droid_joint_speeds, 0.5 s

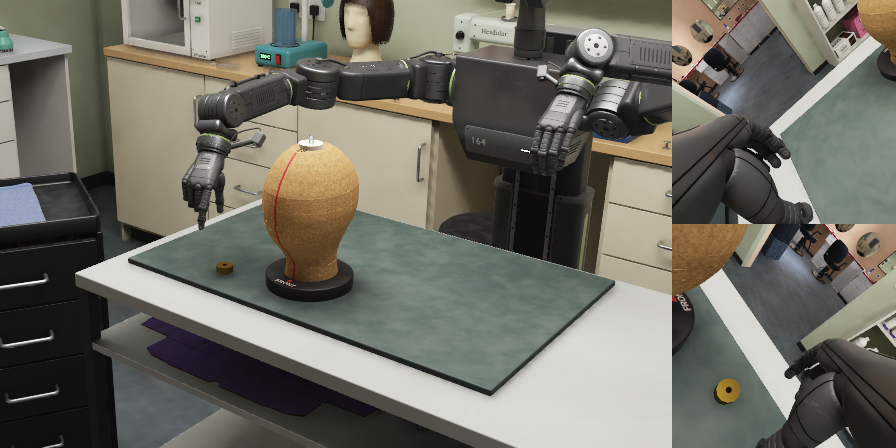R joints 95 30 -100 37 109 -53 -18, 730 -294 972, -1 0 -100, 94 34 -1, 52, tips 13 -7 104, 12 80 105, 5 37 62, -9 34 55, -18 33 50. L joints 142 64 -117 121 -92 75 -123, 471 243 1122, 0 -1 -100, -100 -1 0, 45, tips 13 -10 104, 18 -68 105, 3 -68 106, -11 -69 102, -23 -70 91. Torso joints 675. Base. Camera 1912 843 1591, -76 -54 -36, -59 81 2

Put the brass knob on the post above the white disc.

[-0.08, -0.04, -0.01, 0.04, -0.05, 0.10, 0.08, 0.64, 0.001, 0.021, 0.000, 0.001, -0.014, 0.001, 0.000, 0.001, -0.003, 0.000, 0.000, 0.000, 0.000, 0.000, 0.000, 0.00, 0.00, 0.00, 0.00, 0.00, 0.00, 0.00, 0.44, 0.000, 0.000, 0.000, 0.000, 0.000, 0.000, 0.000, 0.000, 0.000, 0.000, 0.000, 0.000, 0.000, 0.000, 0.000, 0.000, 0.000, 0.000, 0.000]
